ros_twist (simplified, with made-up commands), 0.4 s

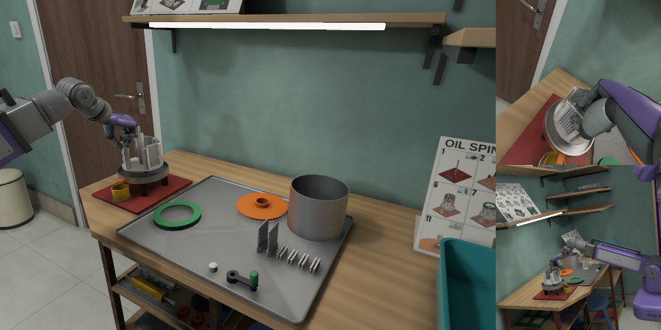R 675 82 171, 13 15 -98, 99 8 14, 3, tips 15 39 120, 21 60 122, 6 53 121, -9 31 78, -18 32 70. Base. Camera 193 -738 484, 75 53 -39, 59 -81 3

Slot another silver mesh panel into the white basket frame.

twist: {linear: {x: 0.000, y: 0.000, z: 0.000}, angular: {x: 0.00, y: 0.00, z: 0.00}}
gripper: {position: 0.012}
thumb: {thumb_x: -0.002, thumb_y: 0.003, thumb_z: 0.000}
index: {index_x: -0.003, index_y: 0.001, index_z: 0.000}
middle: {middle_x: -0.001, middle_y: 0.009, middle_z: 0.001}
ring: {ring_x: 0.000, ring_y: 0.000, ring_z: 0.000}
little: {little_x: 0.000, little_y: 0.000, little_z: 0.000}
cmd_vel: {linear: {x: 0.000, y: 0.000}, angular: {z: 0.000}}
